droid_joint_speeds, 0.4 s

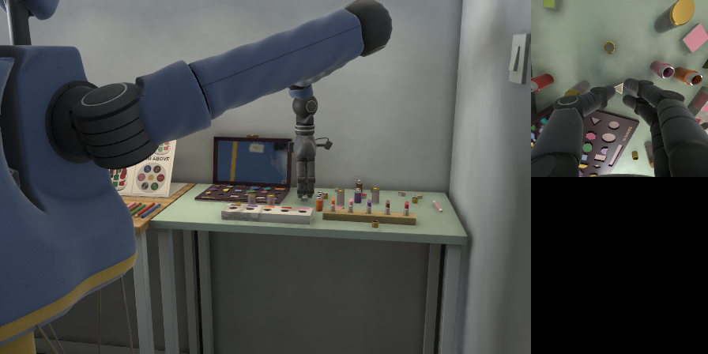R joints 115 36 -121 98 -72 17 -63, 807 -251 36, -1 0 -100, -85 -53 1, 12, tips 0 -18 177, 15 17 178, -15 17 178. Torso joints 487. Base. Camera -599 -966 459, 83 51 -24, 52 -86 -1

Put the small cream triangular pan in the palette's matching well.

[-0.02, 0.00, 0.00, 0.00, 0.01, -0.02, 0.00, 0.92, 0.000, 0.000, 0.000, 0.000, 0.000, 0.000, 0.000, 0.000, 0.000, 0.000, 0.000, 0.000, 0.000]
